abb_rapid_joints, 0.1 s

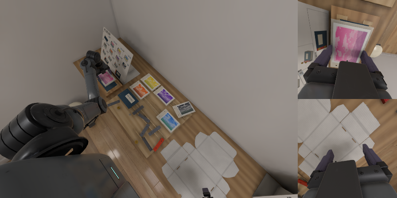R joints -42 3 13 136 -3 -78 31, 251 -356 132, 27 -20 -94, -56 -83 2, 94. L joints 15 20 66 73 -38 -99 -122, 308 688 113, -1 0 -100, -100 5 1, 91. Torso joints 577. Base. Head 47 66. Camera 200 43 867, 28 30 -91, 73 -68 0
T_ROB_R: MoveAbsJ [-42.1,2.7,12.7,136.1,-2.8,-78.1,30.8], vmax, fine, tool0;
T_ROB_R: g_MoveTo 94.0;
T_ROB_L: MoveAbsJ [14.7,19.9,65.5,73.4,-38.1,-99.4,-121.8], vmax, fine, tool0;
T_ROB_L: g_MoveTo 91.1;
Set_torso [576.8];
Set_base [0.0,0.0,0.0];
Set_head [46.9,66.0];

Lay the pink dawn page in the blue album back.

T_ROB_R: MoveAbsJ [-42.1,2.8,12.7,136.1,-2.8,-78.1,30.9], vmax, fine, tool0;
T_ROB_L: MoveAbsJ [14.2,19.3,67.0,74.5,-38.8,-100.0,-122.5], vmax, fine, tool0;
T_ROB_L: g_MoveTo 82.0;
Set_base [0.0,0.1,0.0];
